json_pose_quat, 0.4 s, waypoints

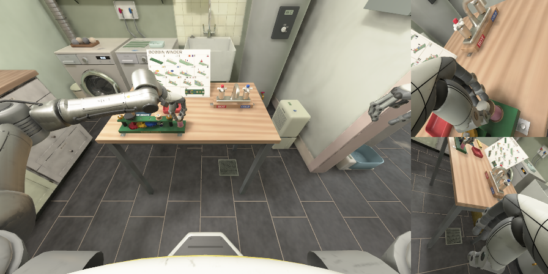R 492 -617 203, 0 0 -100, 57 82 0, 29, tips 15 28 134, 25 73 135, 7 73 135, -11 43 71. L 655 129 79, 1 4 -100, -76 64 2, 14, tips 16 -34 134, 26 -64 135, 6 -65 135, -11 -47 60. Base. Head 0 48. Camera 133 -2 512, 67 0 -75, 0 -100 0
{"right": {"position": [0.492, -0.617, 0.203], "rotation": [0.000, 0.300, 0.954, -0.001], "gripper": 0.029, "thumb": [0.015, 0.028, 0.134], "index": [0.025, 0.073, 0.135], "middle": [0.007, 0.073, 0.135], "ring": [-0.011, 0.043, 0.071]}, "left": {"position": [0.655, 0.129, 0.079], "rotation": [0.013, -0.421, 0.907, 0.015], "gripper": 0.014, "thumb": [0.016, -0.034, 0.134], "index": [0.026, -0.064, 0.135], "middle": [0.006, -0.065, 0.135], "ring": [-0.011, -0.047, 0.060]}, "base": [0.000, 0.000, 0.000], "head": [-0.001, 0.838]}

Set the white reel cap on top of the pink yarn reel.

{"right": {"rotation": [0.002, 0.300, 0.954, -0.001], "thumb": [0.014, 0.027, 0.134], "middle": [0.007, 0.074, 0.135], "ring": [-0.011, 0.044, 0.071]}, "left": {"position": [0.655, 0.129, 0.075], "gripper": 0.001, "thumb": [0.015, -0.045, 0.131], "index": [0.025, -0.059, 0.133], "middle": [0.006, -0.060, 0.133]}, "head": [-0.002, 0.838]}
